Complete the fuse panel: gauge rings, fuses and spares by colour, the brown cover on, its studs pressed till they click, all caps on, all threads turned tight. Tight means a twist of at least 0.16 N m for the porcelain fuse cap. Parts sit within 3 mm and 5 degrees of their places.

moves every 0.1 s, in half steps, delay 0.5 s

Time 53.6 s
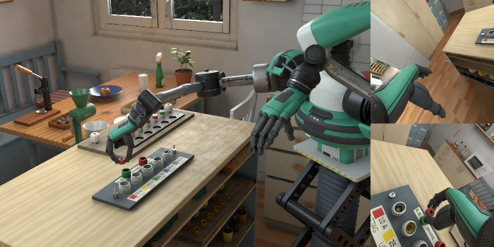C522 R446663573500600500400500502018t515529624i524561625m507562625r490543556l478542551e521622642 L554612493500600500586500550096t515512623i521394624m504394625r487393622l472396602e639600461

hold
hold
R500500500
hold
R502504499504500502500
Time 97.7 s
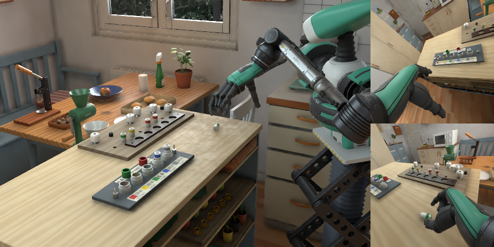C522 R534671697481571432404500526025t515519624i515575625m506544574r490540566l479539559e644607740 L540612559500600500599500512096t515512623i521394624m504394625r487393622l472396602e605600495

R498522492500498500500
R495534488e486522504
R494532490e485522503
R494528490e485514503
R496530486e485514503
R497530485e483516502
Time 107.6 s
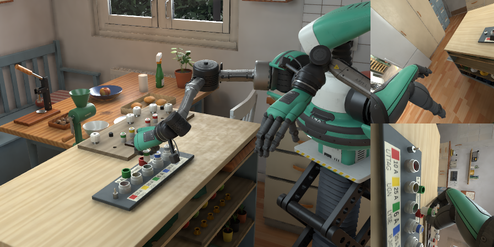C522 R466662585494572569400501491009t515530624i515562625m507545563r490543555l478542551e519610633 L556612490500600500585500552096t515512623i521394624m504394625r487393622l472396602e642600460

R500500497
hold
hold
hold
R500510500
R500520497
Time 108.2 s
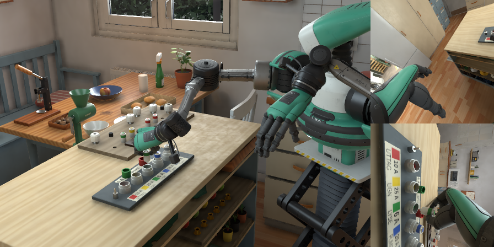C522 R465663585494572569400501491009t515530624i515562625m507545563r490543555l478542551e519610633 L556612490500600500585500552096t515512623i521394624m504394625r487393622l472396602e642600459

R500524497
R502524499
R500520500
R500514500
R500510500
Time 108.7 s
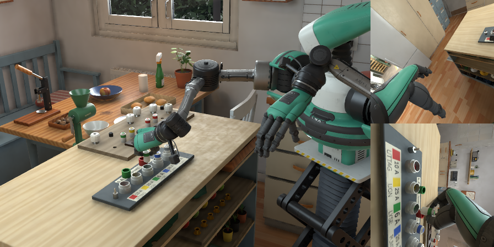C522 R465664584494572569400501491009t515530624i515562625m507545563r490543555l478542551e519611633 L556612490500600500585500552096t515512623i521394624m504394625r487393622l472396602e642600459

R501508502
hold
hold
hold
R500500500t500506499i501495499
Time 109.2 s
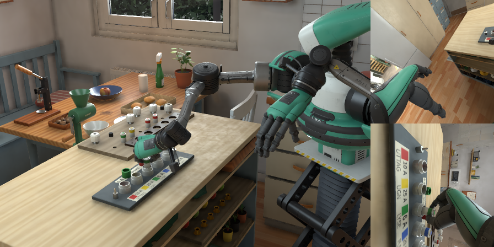C522 R465670584494572569400501491009t515530624i515562625m507545563r490543555l478542551e519613631 L556612490500600500585500552096t515512623i521394624m504394625r487393622l472396602e642600459

R500502500t499500500i500499500
Rt500499500i500501500
Rt500498500i500501500
Rt501498500i500502500
Rt501497500i500503500
Rt501492500i500509500m500498503r500498504l500499503
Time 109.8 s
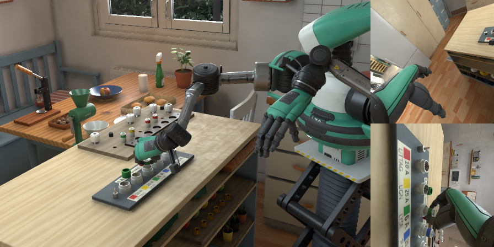C522 R465671584494572569400501491009t515530624i515562626m507545563r490543555l478542551e519613631 L556612490500600500585500552096t515512623i521394624m504394625r487393622l472396602e642600459

R500498500t500494500m500498505r500499503
R501488494t500496500m500498507r500498506l501498506
R502472489m500500506r500499504l500499503
R501452482m500501506l500500503
R502432476r500500502l500500502
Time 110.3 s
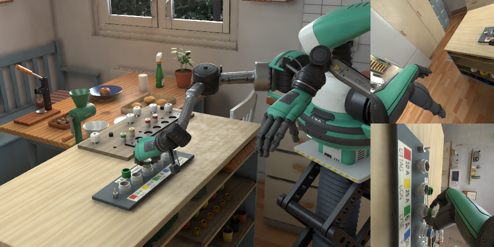C522 R465671584494572569400501491014t515527625i515565626m507545563r490543555l478542551e519614631 L556612490500600500585500552096t515512623i521394624m504394625r487393622l472396602e642600459

R503420480r500500502e502456489
R502420489r500500502e504450495
R499448496r500500502l501500501
Rr500500502
hold
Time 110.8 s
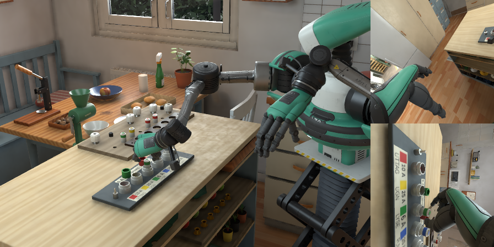C522 R466665582494572569400501491023t515521625i515573626m507543572r490541562l478540556e519611630 L556612490500600500585500552096t515512623i521394624m504394625r487393622l472396602e642600459

R500500500l500499501
hold
Rt500496501i500505501m499500505
Rt500487502i502514502m499505523
Rt500476500i506525500m497528543
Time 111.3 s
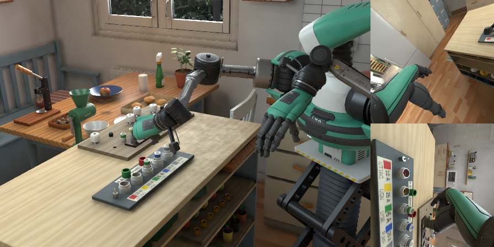C522 R466650579494572569400501491023t515521625i515573626m507544574r490540565l479540559e519603628 L556612490500600500585500552096t515512623i521394624m504394625r487393622l472396602e642600460

Rt500473497i507522498m497551542
Rt500480497i506517497m498551525
Rm503536507
Rm503517500
Rm503507500
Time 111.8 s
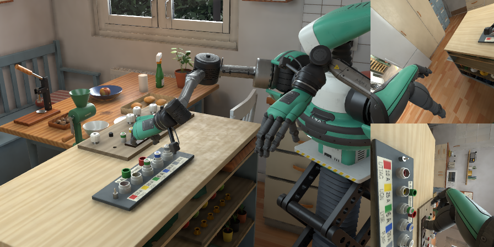C522 R466650579494572569400501491038t515512626i516584628m507545591r490540566l478539560e519603628 L556612490500600500585500552096t515512623i521394624m504394625r487393622l472396602e642600459

hold
hold
hold
hold
hold
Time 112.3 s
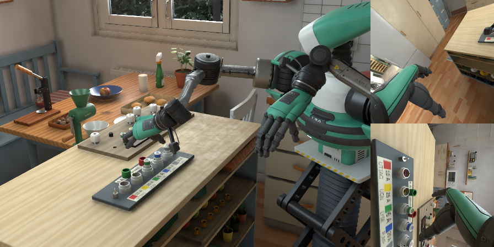C522 R466650579494572569400501491096t515488623i523605624m505605625r490540566l478539560e519603628 L556612490500600500585500552096t515512623i521394624m504394625r487393622l472396602e642600459

R496490515494504502500t500509502i500494501m500496500
R491482534489508506500t500514502i500488501m500490500
R486480558485512506500t500515501i500486501m500489500
R481482577482514506500t500511500i500489500m500489500
R474486592480516507500t500509500i500489500m500488500
R471490602479516508500t500512500i500490500m500488500
R472496606479516508500t500512500i500489500m500488500
R473498608479516506500t500509500i500496500m500488500
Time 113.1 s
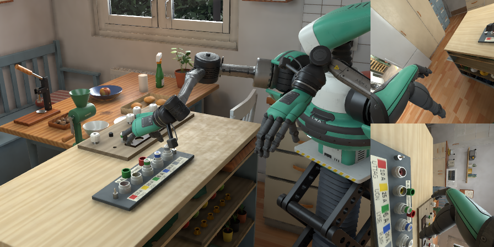C522 R465648584495575565400498495084t515498625i523596626m506599626r490540566l478539560e520602636 L556613490500600500585500552096t515512623i521394624m504394625r487393622l472396602e642600459

R472502606479516506500t500502500i500495500m500495500
R472506606479516506500t500502500i500496500m500496500
R472510606478514504500t500502499m500498499
R472514606478514504500t500501500m500498500
R474520605478514504500t500501500m500499500
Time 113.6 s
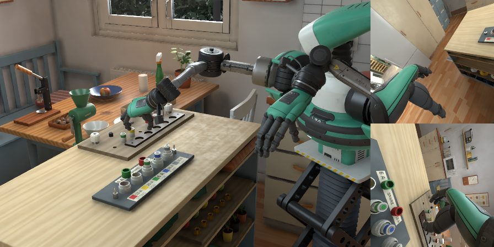C522 R458646610498587550401491511049t515516625i523578626m506581626r490540566l478539560e527604659 L556612490500600500585500552096t515512623i521394624m504394625r487393622l472396602e642600459

R474524605478514504500
R474532602478514504500
R477542595477514502500
R481546577477512502500
R486548555477512502500
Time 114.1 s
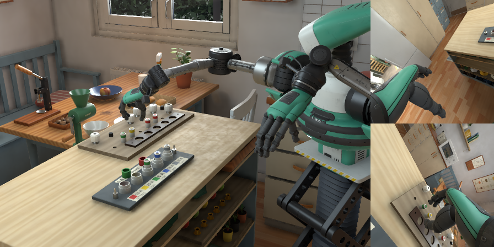C522 R451649635500594533404491525040t515519624i523574626m506575625r490540566l478539560e536608673 L556612490500600500585500552096t515512623i521394624m504394625r487393622l472396602e642600459

R492542533480510503500
R498532517484508502500
R500516507
hold
R500500500500500500500
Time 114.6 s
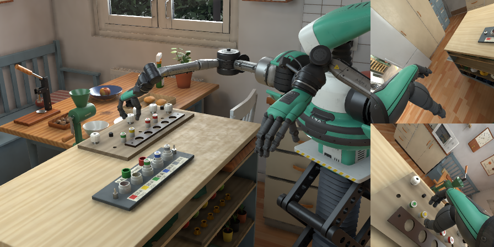C522 R444659660500599512408496539040t515519625i523574626m506574625r490540566l478539560e544611682 L556612490500600500585500552096t515512623i521394624m504394625r487393622l472396602e642600459

hold
R500502500t500503500i500496500m500497500
R502518499t500505500i500494500m500495500
R504536499t500505500i500494500m500495500
R503536500t500505500i500494500m500495500
R501526502t500505500i500494500m500495500
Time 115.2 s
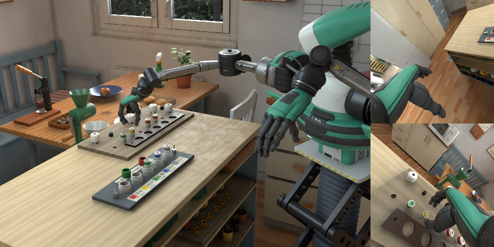C522 R443666665500600500410500544040t515519625i523574626m506574625r490540566l478539560e546612683 L556612490500600500585500552096t515512623i521394624m504394625r487393622l472396602e642600459

R501514502t500505500i500494500m500495500
Rt500505500i500494500m500495500
Rt500505500i500494500m500495500
Rt500500499m500495500
Rt500500499i500499499
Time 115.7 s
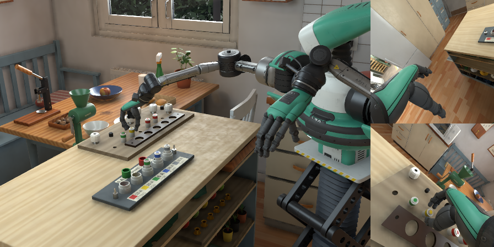C522 R443672665500600500410500544027t515525625i523566626m506568625r490540566l478539560e545613683 L556612490500600500585500552096t515512623i521394624m504394625r487393622l472396602e642600459

Rt500507498i500496498m500499499
R502498499t501513497i499495498m500498498r500500498l501501498
R502488499r500500497
R500474497t501510498m500496498r500500497l501500497
R502460486500496500500i499494498r500500497l500500498
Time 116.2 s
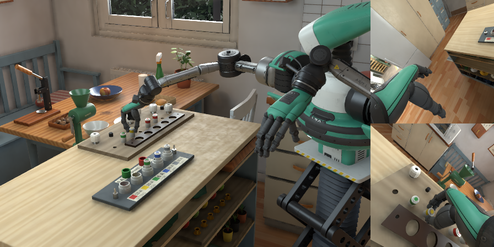C522 R443674665500600500410500544017t515528625i524559626m506561626r490540566l478539560e545613683 L556612490500600500585500552096t515512623i521394624m504394625r487393622l472396602e642600459

R506452468499490498500t502509498r500500497l500500498
R509452438499488498500r500500497l500500498
R511458412500488500500t502510497r500500497l501501498
R515468396500486500500t502511497i499494498m500495498l500501498
R517476392500486500500i499493498r500501497l500501498
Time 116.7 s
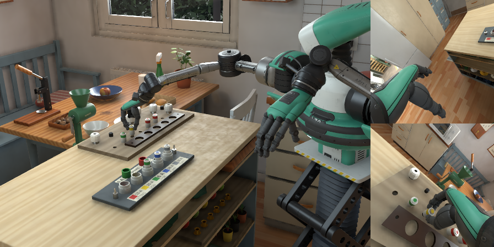C522 R443669664500600500410500543015t514531624i524559626m506562625r490540562l479539557e546612683 L556612490500600500585500552096t515512623i521394624m504394625r487393622l472396602e642600459

R517482392500486500500t502512497l500500498e472488476
R517486392500486500500i498493498m499494498l500501498e468482471
R517488392499488498500r499501499e468486464
R517492392499488498500l500501499
R515494391500486500500
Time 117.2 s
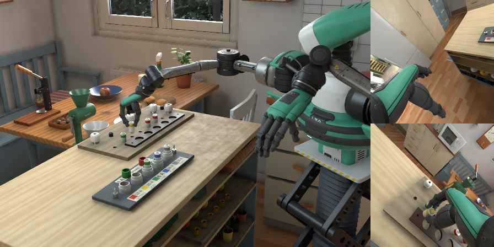C522 R446659643500600500406500533015t515531624i524559626m507562625r490540559l479541554e543611681 L556612490500600500585500552096t515512623i521394624m504394625r487393622l472396602e642600460

R517498392500486500500m500495498r500502499
R518500391499486498500
R518502391497486500500
R517506392498486501500
R516508398500488500500e471490434
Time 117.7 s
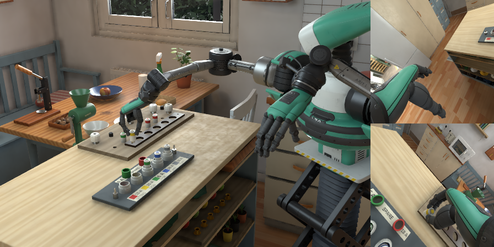C522 R451656614500600500402500521015t515531624i524559626m506561625r490542557l478542551e535608673 L556612490500600500585500552096t515512623i521394624m504394625r487393622l472396602e642600460

R512512413500488500500
R509514433498486501500
R509518458498488501500
R504516479
R501510492500498500500
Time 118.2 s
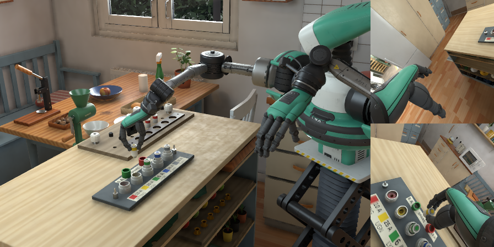C522 R456657581501600500400501507015t515531624i524559626m506561625r490543556l478542551e524606654 L556612490500600500585500552096t515512623i521394624m504394625r487393622l472396602e642600460

R500502497500498500500
hold
hold
hold
hold
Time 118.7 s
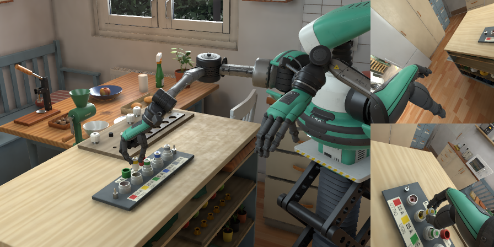C522 R457661571500600500400500499015t515531624i524559626m506561625r490543556l478542551e522607647 L556612490500600500585500552096t515512623i521394624m504394625r487393622l472396602e642600459

R501510502
R501520502
R501524502
R500524500
R502520499
R502514499
R500510500
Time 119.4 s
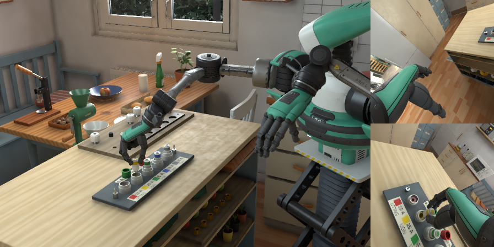C522 R457662570500600500400500499015t515531624i524559626m506561625r490543556l478542551e522607647 L556612490500600500585500552096t515512623i521394624m504394625r487393622l472396602e642600460

R501508502
R501504502
hold
hold
R500500500t501506499i499496499m500497499
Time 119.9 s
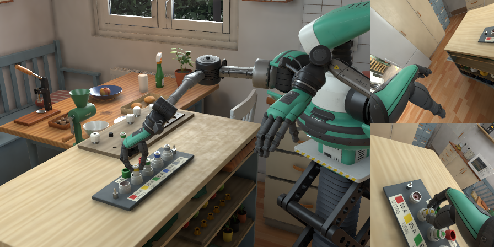C522 R457668570500600500400500499015t515531624i524559626m506561625r490543556l478542551e522609647 L556612490500600500585500552096t515512623i521394624m504394625r487393622l472396602e642600460

Rt499500500i500499500m500499500
Rt500499500i500501500m500501500
R500500500t500499500i500502500m500502500
Rt501499500i500503500m500503500
Rt500498500i500503500m500503500
Rt500492500i500510500m500508500r500498503l501498502
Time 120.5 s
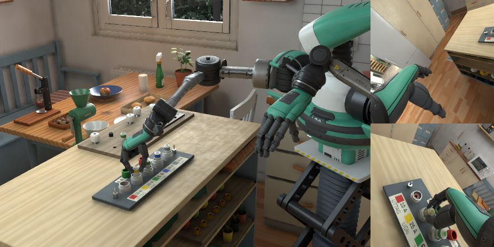C522 R457669570500600500400500499015t515530625i524559626m506561625r490543556l478542551e522610647 L556612490500600500585500552096t515512623i521394624m504394625r487393622l472396602e642600460

R500496500t500491500i500512500m500510500r500499503l501498503
R500482500r500498506l501498506
R501466504500502500500
R501464532500506500500l500499503
R500470560500512500500r500500502l500500502
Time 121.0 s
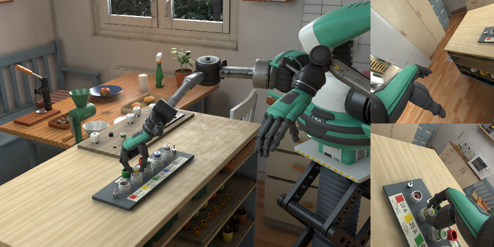C522 R457669570500600500400500499021t515528625i524562626m506564625r490543556l478542551e522610647 L556612490500600500585500552096t515512623i521394624m504394625r487393622l472396602e642600460

R501478584500514500500r500500502l500500502
R501484597500514500500r500500502
R500488603500516500500r500500502
R500492603502516499500
R501494602502514499500r500499501
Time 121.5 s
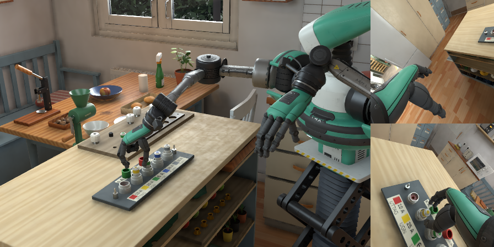C522 R457664573500600500400500501040t515519625i524574626m506574626r490541562l479539557e522608649 L556613490500600500585500552096t515512623i521394624m504394625r487393622l472396602e642600460

R501496602500514500500
R500496603500516500500
R500498603502516499500
R501500602502514499500
R501500602500514500500
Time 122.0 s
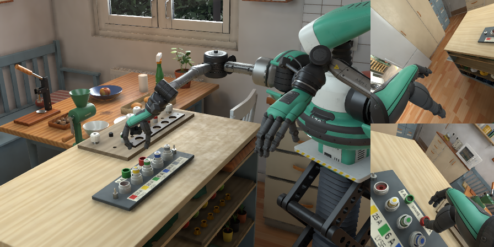C522 R457660599500600500401500515041t515519625i524574626m506574626r490541565l479539559e531609667 L556612490500600500585500552096t515512623i521394624m504394625r487393622l472396602e642600460

R500500603500516500500
R500500603500516500500
R501502602502514499500
R501504602502514499500e538510524
R500504603500516500500e536512521
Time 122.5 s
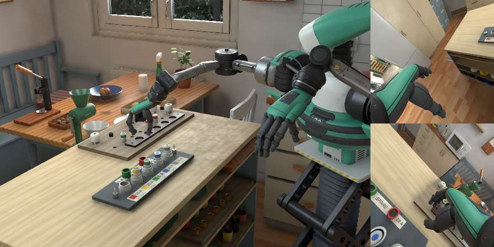C522 R458659627500600500404500529041t515519625i524574626m506574626r490540566l479539559e543611681 L556612490500600500585500552096t515512623i521394624m504394625r487393622l472396602e642600460

R500506603500516500500e532512519 Le497502500
R500506603501514502500
R502510599501514502500
R502512586500516500500
R500516570502516499500
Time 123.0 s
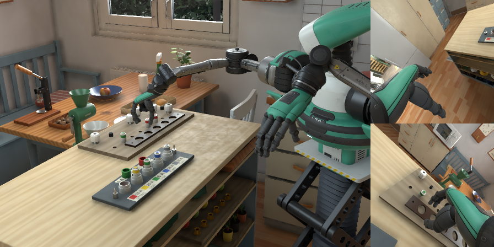C522 R458660655500600500409500542041t515519625i524574626m506574626r490540566l479539559e554612689 L556612490500600500585500552096t515512623i521394624m504394625r487393622l472396602e642600459

R499516548503512500500
R500516530501510502500
R501508514500506500500
R501502504
hold
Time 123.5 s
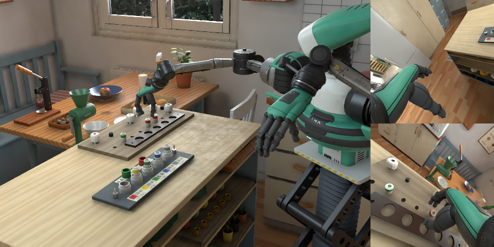C522 R458663682500600499416501555041t515519625i524574626m506574626r490540566l479539559e561614693 L556612490500600500585500552096t515512623i521394624m504394625r487393622l472396602e642600459

hold
R499518498t500504500i500495500m500497500
R497536500t500506500i500493500m500495500
R498538501t500506500i500493500m500495500
R500528503t500506500i500492500m500495500
